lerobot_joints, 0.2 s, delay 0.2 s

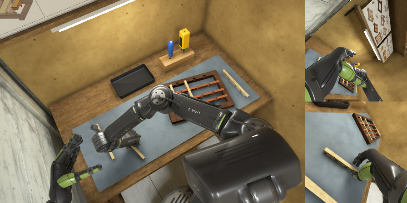R joints 82 0 -116 63 -89 101 -18, 455 -71 38, -15 2 -99, -17 -99 0, 19, tips 15 30 124, 23 64 125, 6 64 125, -10 40 66, -22 39 59. L joints 36 14 15 129 86 -86 84, 387 109 479, -20 -98 9, -97 21 10, 96, tips 15 12 123, 21 -106 124, 4 -106 125, -13 -107 122, -28 -104 102. Torso joints 458. Base. Camera 95 140 1078, 35 -37 -86, -80 -60 -6
{"right_j1.pos": 81.9, "right_j2.pos": -0.4, "right_j3.pos": -115.7, "right_j4.pos": 63.3, "right_j5.pos": -88.7, "right_j6.pos": 101.4, "right_j7.pos": -18.5, "right_grip.pos": 20, "right_thumb_x.pos": 15.2, "right_thumb_y.pos": 29.7, "right_thumb_z.pos": 124.2, "right_index_x.pos": 23.3, "right_index_y.pos": 64.1, "right_index_z.pos": 125.1, "right_middle_x.pos": 5.9, "right_middle_y.pos": 63.8, "right_middle_z.pos": 125.1, "right_ring_x.pos": -9.7, "right_ring_y.pos": 40.3, "right_ring_z.pos": 65.6, "right_little_x.pos": -21.6, "right_little_y.pos": 38.7, "right_little_z.pos": 59.4, "left_j1.pos": 36.0, "left_j2.pos": 13.6, "left_j3.pos": 14.8, "left_j4.pos": 128.8, "left_j5.pos": 85.7, "left_j6.pos": -86.4, "left_j7.pos": 84.4, "left_grip.pos": 100, "left_thumb_x.pos": 15.0, "left_thumb_y.pos": 12.0, "left_thumb_z.pos": 123.1, "left_index_x.pos": 21.1, "left_index_y.pos": -105.7, "left_index_z.pos": 124.2, "left_middle_x.pos": 4.0, "left_middle_y.pos": -106.2, "left_middle_z.pos": 125.3, "left_ring_x.pos": -12.6, "left_ring_y.pos": -106.9, "left_ring_z.pos": 121.5, "left_little_x.pos": -28.2, "left_little_y.pos": -104.4, "left_little_z.pos": 102.2, "t1.pos": 457.9, "forward.pos": 0.0, "left.pos": 0.0, "turn_left.pos": 0.0}

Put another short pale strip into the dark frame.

{"right_j1.pos": 80.8, "right_j2.pos": -0.9, "right_j3.pos": -116.2, "right_j4.pos": 62.1, "right_j5.pos": -89.3, "right_j6.pos": 100.5, "right_j7.pos": -18.7, "right_grip.pos": 11, "right_thumb_x.pos": 15.2, "right_thumb_y.pos": 34.7, "right_thumb_z.pos": 124.2, "right_index_x.pos": 23.3, "right_index_y.pos": 60.1, "right_index_z.pos": 125.1, "right_middle_x.pos": 5.9, "right_middle_y.pos": 59.8, "right_middle_z.pos": 125.1, "right_ring_x.pos": -10.3, "right_ring_y.pos": 40.0, "right_ring_z.pos": 65.4, "right_little_x.pos": -20.7, "right_little_y.pos": 39.0, "right_little_z.pos": 59.8, "left_j1.pos": 36.0, "left_j2.pos": 13.6, "left_j3.pos": 14.8, "left_j4.pos": 128.8, "left_j5.pos": 85.7, "left_j6.pos": -86.4, "left_j7.pos": 84.4, "left_grip.pos": 100, "left_thumb_x.pos": 15.0, "left_thumb_y.pos": 11.9, "left_thumb_z.pos": 123.1, "left_index_x.pos": 21.1, "left_index_y.pos": -105.6, "left_index_z.pos": 124.2, "left_middle_x.pos": 4.0, "left_middle_y.pos": -106.2, "left_middle_z.pos": 125.3, "left_ring_x.pos": -12.6, "left_ring_y.pos": -106.9, "left_ring_z.pos": 121.5, "left_little_x.pos": -28.2, "left_little_y.pos": -104.4, "left_little_z.pos": 102.2, "t1.pos": 457.9, "forward.pos": -0.1, "left.pos": 0.0, "turn_left.pos": 0.0}
